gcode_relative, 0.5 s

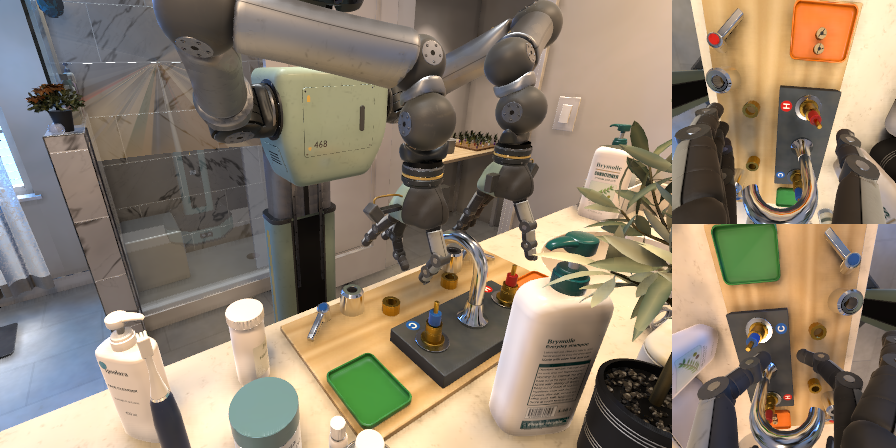R 507 -96 158, 0 0 -100, -100 0 0, 29, tips 0 -24 144, 23 102 129, 0 22 146, -23 103 129. L 508 116 159, -1 1 -100, 100 0 -1, 126, tips 0 73 146, 23 -75 147, 0 -73 148, -23 -73 149. Base. Camera 863 -468 467, -77 48 -41, 53 85 -1

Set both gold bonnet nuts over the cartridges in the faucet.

T1 G91 G1 X0.0 Y0.0 Z0.0 A0.0 B0.0 C0.0 S78.6
T1 M100 (thumb) 0.0 -30.5 5.4
T1 M100 (index) 0.0 -17.5 12.4
T1 M100 (middle) 0.0 28.4 4.2
T1 M100 (ring) 0.0 -18.1 12.1
